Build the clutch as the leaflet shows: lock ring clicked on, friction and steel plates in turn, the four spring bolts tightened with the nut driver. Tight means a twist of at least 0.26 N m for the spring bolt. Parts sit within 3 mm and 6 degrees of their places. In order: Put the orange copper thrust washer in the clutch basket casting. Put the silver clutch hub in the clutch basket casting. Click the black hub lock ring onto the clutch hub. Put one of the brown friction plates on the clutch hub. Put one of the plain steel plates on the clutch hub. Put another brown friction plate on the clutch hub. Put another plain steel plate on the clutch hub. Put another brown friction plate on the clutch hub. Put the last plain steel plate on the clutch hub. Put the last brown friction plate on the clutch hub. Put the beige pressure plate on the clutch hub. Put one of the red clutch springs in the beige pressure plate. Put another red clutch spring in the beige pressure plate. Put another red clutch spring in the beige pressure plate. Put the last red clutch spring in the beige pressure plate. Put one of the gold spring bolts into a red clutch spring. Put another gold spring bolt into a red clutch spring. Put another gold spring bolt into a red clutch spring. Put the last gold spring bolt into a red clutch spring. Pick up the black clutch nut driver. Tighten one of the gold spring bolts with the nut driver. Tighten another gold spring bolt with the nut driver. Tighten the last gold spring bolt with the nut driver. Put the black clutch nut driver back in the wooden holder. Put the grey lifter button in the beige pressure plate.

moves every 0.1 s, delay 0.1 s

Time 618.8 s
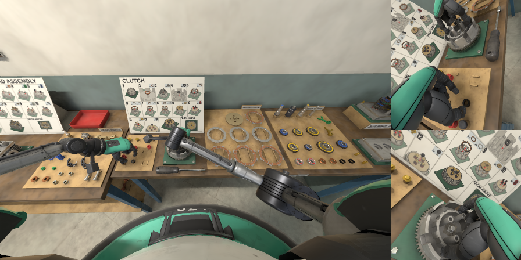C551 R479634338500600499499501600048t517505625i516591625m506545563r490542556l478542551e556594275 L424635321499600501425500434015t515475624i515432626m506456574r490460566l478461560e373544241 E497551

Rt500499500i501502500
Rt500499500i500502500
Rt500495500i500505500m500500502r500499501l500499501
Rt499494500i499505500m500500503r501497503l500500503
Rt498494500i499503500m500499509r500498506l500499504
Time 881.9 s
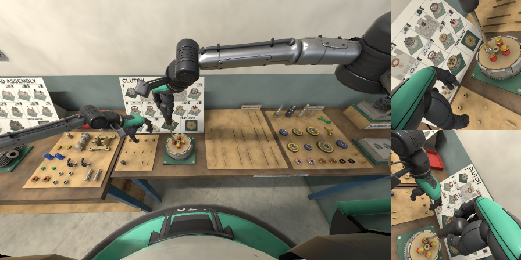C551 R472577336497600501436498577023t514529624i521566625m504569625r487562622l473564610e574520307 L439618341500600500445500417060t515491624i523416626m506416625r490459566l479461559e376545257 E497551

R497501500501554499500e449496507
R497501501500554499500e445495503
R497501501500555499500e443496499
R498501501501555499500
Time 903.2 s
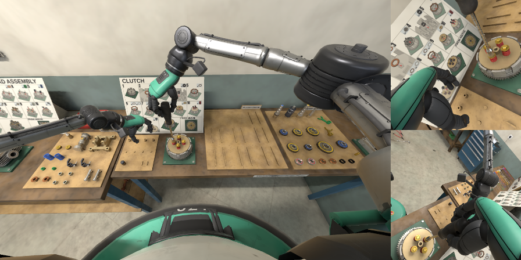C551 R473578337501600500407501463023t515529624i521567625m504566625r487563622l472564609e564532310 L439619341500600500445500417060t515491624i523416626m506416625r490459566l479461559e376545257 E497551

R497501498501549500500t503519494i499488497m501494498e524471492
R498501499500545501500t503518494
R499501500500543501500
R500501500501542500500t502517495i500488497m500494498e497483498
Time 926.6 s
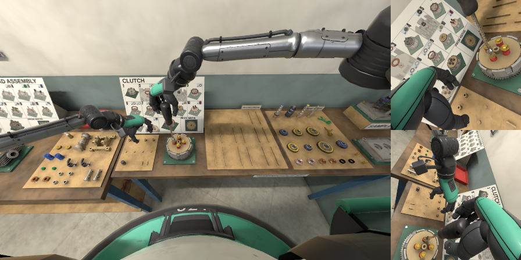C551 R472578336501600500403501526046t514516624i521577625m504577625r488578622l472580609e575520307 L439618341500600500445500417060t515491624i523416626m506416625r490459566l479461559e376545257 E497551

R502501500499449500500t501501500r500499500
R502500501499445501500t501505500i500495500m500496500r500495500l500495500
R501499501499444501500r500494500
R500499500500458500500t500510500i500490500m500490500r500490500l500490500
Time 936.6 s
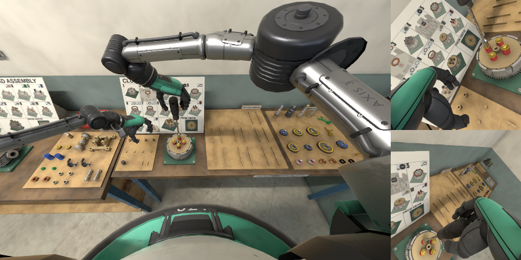C551 R478578343500600501588500547046t515517625i521577626m504577626r488577622l473579609e537519308 L439619341500600499445500417060t515491624i523416626m506416625r490459566l479461559e377545256 E497551

R500501499499440500500
R500501498499440500500
R500500499499440500500
R500500499499441500500
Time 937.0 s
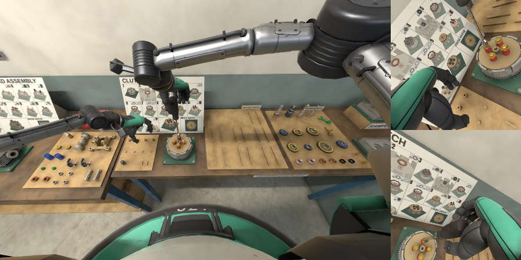C551 R478577343499600501508499600046t514516624i521578626m504577626r488578622l473580609e564515308 L439618341500600500445500417060t515491624i523416626m506416625r490459566l479461559e377545256 E497551

R500501499498442501500e546509492
R501501499498445501500
R501500500499451501500
R500500500499456501500
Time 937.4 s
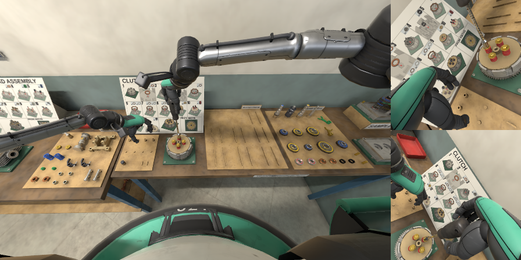C551 R478577343500600500432501573046t514516624i521578626m504577626r488578622l473580609e578519306 L439618341500600500445500417060t515491624i523416626m506416625r490459566l479461559e376545256 E497551

R500500500499457501500
R500500500499457501500
R500500500499457501500e488537506
R500500500498452501500e476540508
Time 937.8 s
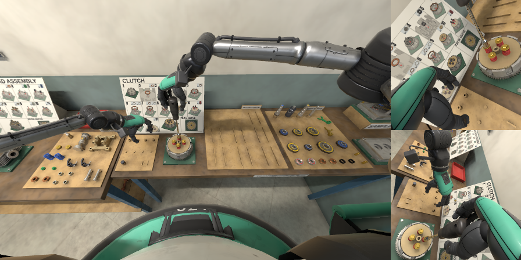C551 R478577343501600501402501518046t514516624i521578626m504577626r488578622l473580609e578530307 L439619341500600500445500417060t515491624i523416626m506416625r490459566l479461559e377545256 E497551

R501501500498446500500
R500500500499442500500
R499499500499440501500t501502500i500498500m500498500r500498500e442496507
R499499500499440500500m500499500r500495500l500495500
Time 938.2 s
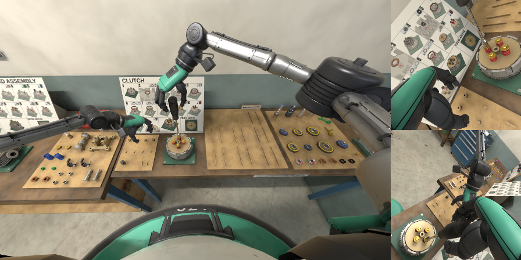C551 R479577343500600500412501452046t514516624i521578626m504577626r488578622l473580609e565537309 L439618341500600499445500417060t515491624i523416626m506416625r490459566l479461559e376545256 E497551

R500498500500440500500t501512499i500493499m500497499r500493500l500493500e427483497
R500498499500457500500t500503500i500496500m500496500r500497499l500499500
R500497500500481499500t500507500i500494500m500491500r500494499l500496500
Rt500502500i500495500m500490500r500494500l500496500e491494498
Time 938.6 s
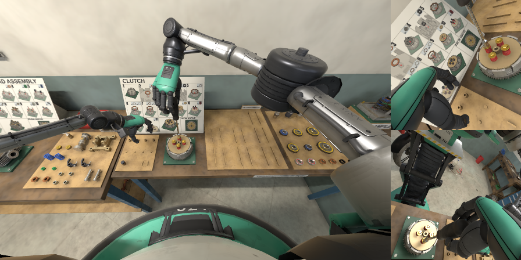C551 R479578343498600500472499404035t515524624i521572625m504574625r488572622l473574609e541533309 L439619341500600499445500417060t515491624i523416626m506416625r490459566l479461559e377545256 E497551

Ri500494500m500495500r500496500l500497500
Rt500503500i500495500m500497500r500497500l500496500
Rt500508498i500496499m500498499r500495500l500493500
Rt501518495i500492497m501495498
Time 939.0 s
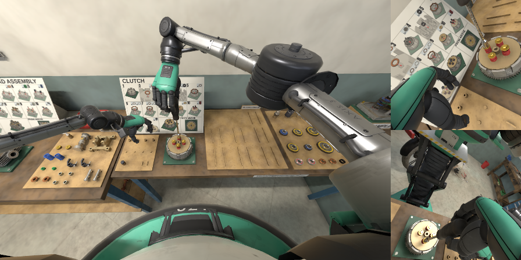C551 R479577343500600500476500403028t515524624i521567626m504567626r488567621l473571610e538531309 L439619341500600499445500417060t515491624i523416626m506416625r490459566l479461559e376545256 E497551

R500500499500501500500t502524492i500489496m501494497
R500501499500517500500i500488496m501493497
R500501499501541500500t502524492i499485496m500491497r500498500l500498500
R502501499501556500500t503526491i499483495m500490497e571504504
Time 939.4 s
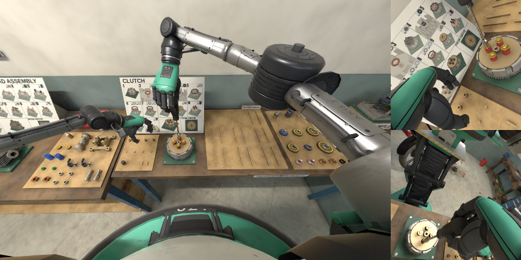C551 R479578343500600500459500409024t515528623i521567625m504567625r488562622l473565610e549533311 L439619341500600500445500417060t515491624i523416626m506416625r490459566l479461559e377545256 E497551

R502501499500561500500t503529489i499482494m500489497
R501501499500561500500t504530488
R499501499500559501500t503527490i499484495m501490497e552485489
R499502499500554501500t503522492i499487496m501492497e538473490
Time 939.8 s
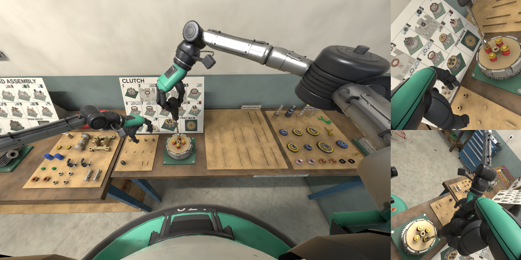C551 R478577343501600500407502462023t515528624i521566625m503566625r488561622l473563610e568532309 L439618341500600499445500417060t515491624i523416626m506416625r490459566l479461559e376545256 E497551

R499502499500548501500t502519494i499489497
R500502500501544500500t502515496i500491498m500494498
R500502501501542500500t502513497i500492498
R500502500500542500500t501511497m500495499
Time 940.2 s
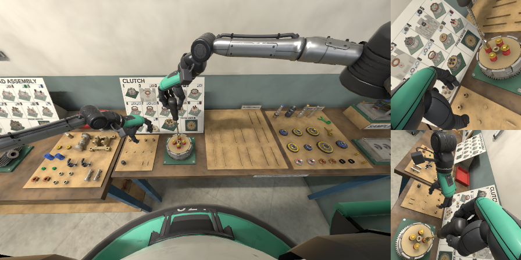C551 R478577343500600500406500533024t515528624i521566625m504566625r488561622l473563610e580521306 L439619341500600500445500417060t515491624i523416626m506416625r490459566l479461559e377545257 E497551

R499502499500542500500e491500503
R499502500501548499500t501514497e483512508
R499502502501556499500t502519495i499489497m501494498
R499501502501560499500t503521493i499488496m501493497
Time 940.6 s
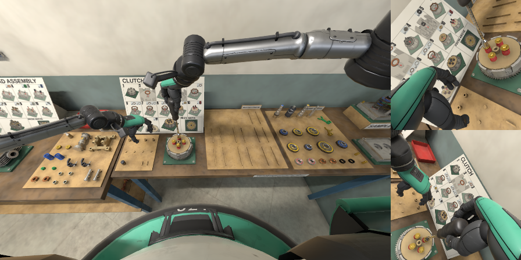C551 R478577343500600499444500583024t515527624i521566625m503566625r488561622l473563610e576518306 L439619341500600499445500417060t515491624i523416626m506416625r490459566l479461559e376545257 E497551

R499501502501561499500t503522493i499487496m501491497l500499500e446496508
R499501501501561498500t502520494i499487497m501492498r500499500e442495504
R499500501501561498500e441499500
R500500501501561498500
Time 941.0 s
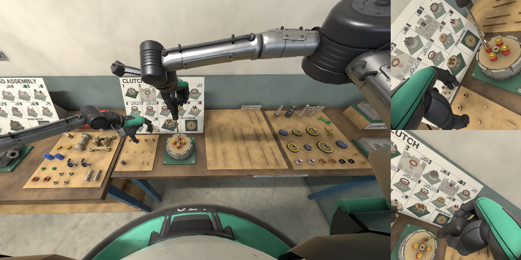C551 R478578344499600499528501596023t516528624i521566625m504566625r488560622l473562610e556517309 L439619341500600500445500417060t515491624i523416626m506416625r490459566l479461559e377545257 E497551

R500500500501561499500t502516496i499490497m500493498
R501500500500561499500t502513497i500491498m500494498e453512491
R502500500500559499500t501510498i500493498m500495498e452496486
R500499499500540499500t501509498i500494498e466491487
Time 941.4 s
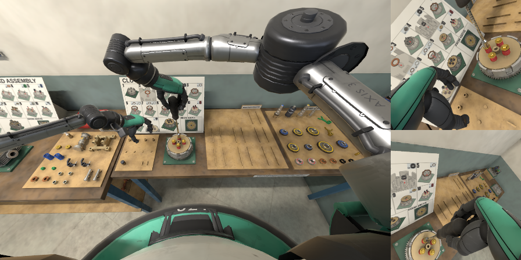C551 R478577344499600500592501539024t516527624i521566626m504566626r488560622l473562609e535521307 L439618341500600499445500417060t515491624i523416626m506416625r490459566l479461559e377545256 E497551

R499499499501517500500t501508498
Rt501508499i499495499m500496499
Rt501509498
Rt501512497i499493498
